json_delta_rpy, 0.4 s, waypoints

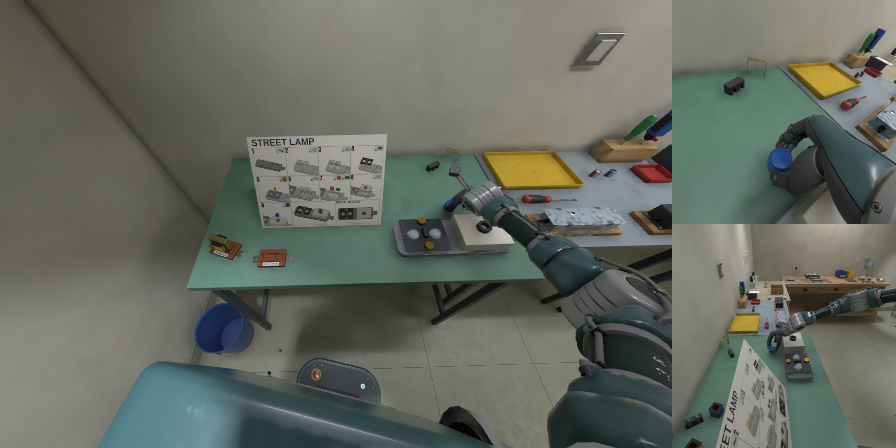R 713 -289 894, 23 26 -94, 77 -64 1, 30, tips 15 22 124, 24 66 126, 6 68 125, -9 41 57, -21 40 53. Base. Camera 126 10 1513, 56 12 -82, 20 -98 0

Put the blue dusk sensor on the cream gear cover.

{"arm": {"position": {"x": -44.2, "y": -32.2, "z": 64.1}, "rotation": {"roll": 0.0, "pitch": 0.1, "yaw": 0.0}, "grip": 0.16, "thumb": {"thumb_x": 2.1, "thumb_y": 19.7, "thumb_z": -4.2}, "index": {"index_x": -2.3, "index_y": -10.6, "index_z": -2.9}, "middle": {"middle_x": -0.3, "middle_y": -9.7, "middle_z": -3.1}, "ring": {"ring_x": -0.5, "ring_y": 0.5, "ring_z": -0.7}, "little": {"little_x": 0.0, "little_y": 0.9, "little_z": -1.9}}}
